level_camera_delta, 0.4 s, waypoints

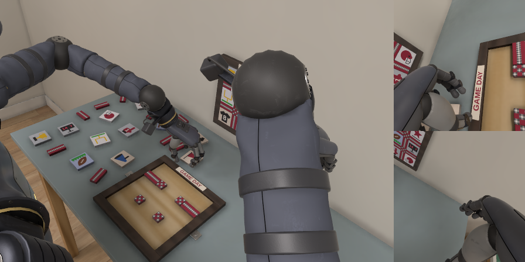R 153 344 335, 0 100 0, 78 0 62, 96, tips 15 -12 123, 21 106 124, 4 106 125, -13 107 122, -28 104 102. L 7 660 686, -1 100 0, -99 -1 17, 33, tips 15 -23 125, 24 -70 125, 7 -71 125, -10 -40 66, -22 -39 59. Camera 721, 4 62 78, 100 -7 0

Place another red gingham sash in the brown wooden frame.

R500500499t500500500 L490500570500550499501t500500500i500500500m500500500r500500500l500500500
